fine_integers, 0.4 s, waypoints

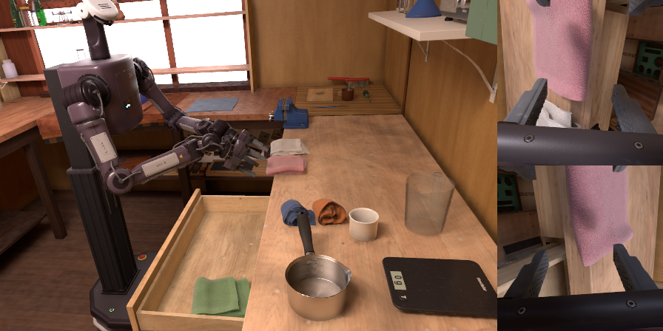R 622 -49 909, 83 11 -55, 56 -2 83, 70. L 626 42 909, 82 -16 -55, -56 2 -83, 70. Base. Camera 778 -1349 1514, -13 90 -42, 99 11 -7
62222,-4936,90853,16219,16944,9857,7045,62635,4206,90935,-15807,17491,-10133,6989,0,0,0

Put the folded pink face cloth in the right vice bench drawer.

64397,-4995,89094,15968,16690,10109,7045,64693,4091,89185,-15504,17318,-10381,6989,-9,0,1
